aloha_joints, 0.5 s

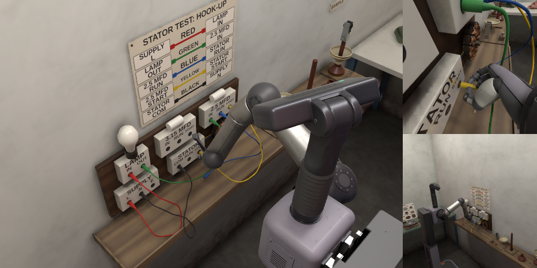R joints 121 7 14 105 64 47 41, 559 -187 96, 71 13 -69, -7 -96 -26, 0, tips 10 32 89, 15 49 94, 6 38 52, -8 36 47. Torso joints 822. Base. Camera -167 515 1181, 52 -50 -70, -70 -71 -1
[2.112, 0.125, 0.241, 1.831, 1.110, 0.828, 0.710, 0.00, 0.010, 0.032, 0.089, 0.015, 0.049, 0.094, 0.006, 0.038, 0.052, -0.008, 0.036, 0.047, 0.822, 0.000, 0.000, 0.000]

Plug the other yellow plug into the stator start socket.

[2.100, 0.116, 0.247, 1.793, 1.129, 0.822, 0.684, 0.00, 0.020, 0.058, 0.066, 0.024, 0.018, 0.062, 0.006, 0.038, 0.052, -0.008, 0.036, 0.047, 0.822, 0.000, 0.000, 0.000]
